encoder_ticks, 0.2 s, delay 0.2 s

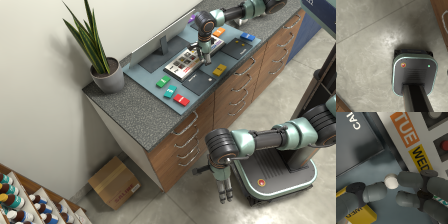R joints -11 25 108 22 -95 94, 360 -355 56, 0 -4 -100, 6 -100 4, 9, tips 0 -14 129, 12 13 130, -12 11 130. L joints 21 1 87 1 -108 90, 522 241 124, 0 0 -100, 0 -100 0, 126, tips 0 75 145, 12 -74 147, -12 -74 147. Torso joints 932. Base. Camera 651 485 918, -4 -57 -82, -96 25 -13
1918,2331,3277,2296,966,3115,9,0,-14,129,12,13,130,-12,11,130,2281,2056,3041,2056,822,3071,126,0,75,145,12,-74,147,-12,-74,147,932,0,0,2048

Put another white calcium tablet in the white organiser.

1803,2601,3234,2535,1157,3112,6,0,-12,128,12,11,129,-12,12,130,2282,2056,3039,2056,823,3071,126,0,75,145,12,-74,147,-12,-74,147,932,0,0,2048
